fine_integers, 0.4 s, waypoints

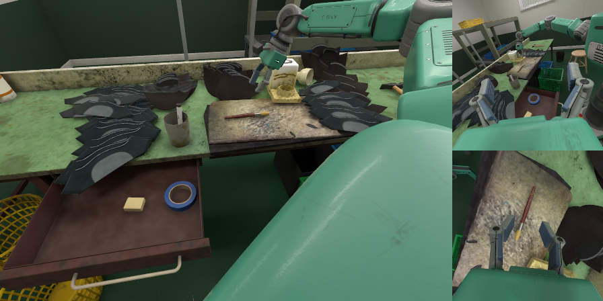R 492 -626 294, 26 32 -91, 88 -47 9, 47. L 501 112 546, -19 -98 -7, -98 19 0, 116. Base. Camera 100 -62 625, 49 -51 -70, -72 -70 0
49218,-62642,29351,-25110,-15282,-6057,4684,50070,11162,54631,11109,-13524,10343,11600,0,0,0

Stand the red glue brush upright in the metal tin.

48643,-65493,26127,-24757,-12468,-7637,4684,50066,11153,54636,11095,-13524,10355,11600,4,-7,1
